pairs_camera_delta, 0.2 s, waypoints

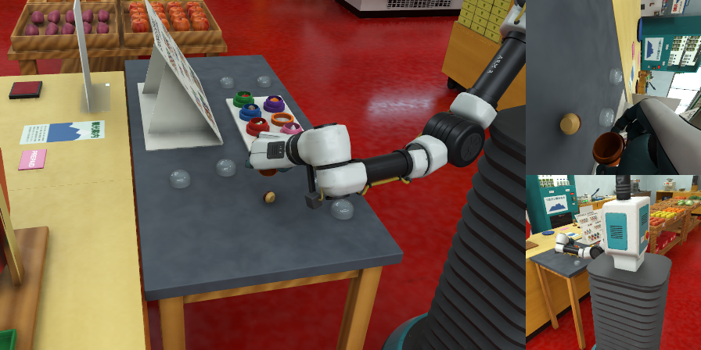R 10 -19 1103, -2 14 99, -100 -7 -1, 28, tips 15 16 124, 15 74 125, 6 45 63, -10 43 56, -22 42 51. Base. Camera 1463, 5 -84 -55

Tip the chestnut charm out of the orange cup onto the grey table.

position x=+1 y=-5 z=-3 rotation rx=-10.0 ry=-0.6 rz=+0.0 grip=-15 thumb thumb_x=+0 thumb_y=+11 thumb_z=-2 index index_x=+1 index_y=-11 index_z=-2 middle middle_x=+0 middle_y=+0 middle_z=+0 ring ring_x=+0 ring_y=+0 ring_z=+0 little little_x=+0 little_y=+0 little_z=+0 | base forward=+0 left=+0 turn_left=+0.0
